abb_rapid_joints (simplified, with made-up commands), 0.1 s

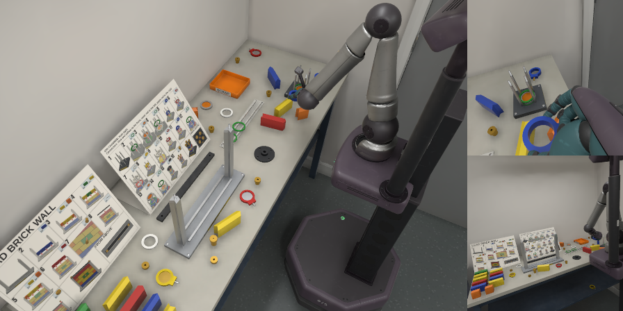R joints 29 19 37 137 -87 61 -150, 412 -135 165, 67 -26 -70, -44 -89 -10, 31, tips 15 14 125, 14 77 125, 7 45 63, -10 42 56, -22 41 51. Torso joints 689. Base. Camera 1 1083 1258, 32 -56 -76, -86 -50 0
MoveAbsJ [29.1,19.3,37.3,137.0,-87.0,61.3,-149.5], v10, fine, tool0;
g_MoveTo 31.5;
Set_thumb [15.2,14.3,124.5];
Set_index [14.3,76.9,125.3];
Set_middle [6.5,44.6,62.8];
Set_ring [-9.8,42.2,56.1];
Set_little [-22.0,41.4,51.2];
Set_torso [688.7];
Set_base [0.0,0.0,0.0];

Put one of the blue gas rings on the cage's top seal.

MoveAbsJ [42.9,13.2,29.6,139.6,-105.5,42.0,-154.3], v600, fine, tool0;
g_MoveTo 16.5;
Set_thumb [17.8,45.0,117.4];
Set_index [18.9,47.4,117.6];
Set_middle [6.6,44.7,62.8];
Set_ring [-9.9,41.5,56.3];
Set_little [-21.3,40.6,52.0];
Set_base [-0.1,0.1,0.0];
